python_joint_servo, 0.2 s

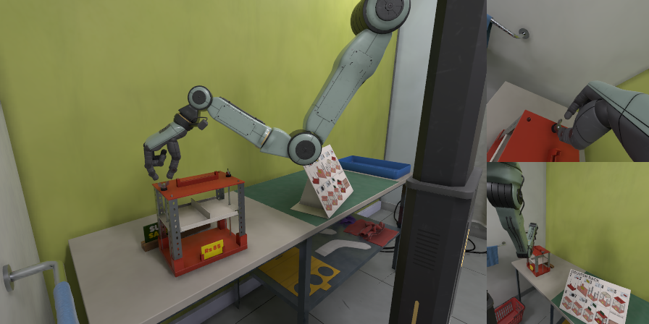R joints -42 22 100 8 -83 -23, 515 451 311, 14 -2 -99, 43 90 4, 10, tips 20 36 148, 21 77 150, 8 52 89, -14 49 79. Torso joints 830. Base. Camera -204 792 528, 70 -67 -24, -70 -72 -2
arm.servo_j([-0.741, 0.392, 1.749, 0.142, -1.454, -0.397])
arm.gripper.move(0.010)
arm.move_thumb(0.020, 0.036, 0.148)
arm.move_index(0.021, 0.077, 0.150)
arm.move_middle(0.008, 0.052, 0.089)
arm.move_ring(-0.014, 0.049, 0.079)
torso.move(0.830)
base.move(0.000, 0.000, 0.000)

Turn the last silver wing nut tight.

arm.servo_j([-0.701, 0.395, 1.734, 0.297, -1.456, -0.731])
arm.move_thumb(0.020, 0.035, 0.148)
